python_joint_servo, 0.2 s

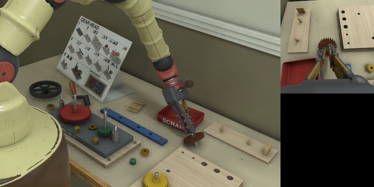R joints 9 46 37 61 -52 48 -52, 670 -270 64, -7 -58 -81, -99 12 0, 9. Torso joints 382. Base. Camera -412 -665 823, 76 44 -48, 54 -84 8
arm.servo_j([0.164, 0.801, 0.650, 1.068, -0.914, 0.830, -0.901])
arm.gripper.move(0.009)
torso.move(0.382)
base.move(0.000, 0.000, 0.000)

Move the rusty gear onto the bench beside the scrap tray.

arm.servo_j([0.163, 0.802, 0.650, 1.069, -0.911, 0.831, -0.904])
arm.gripper.move(0.032)
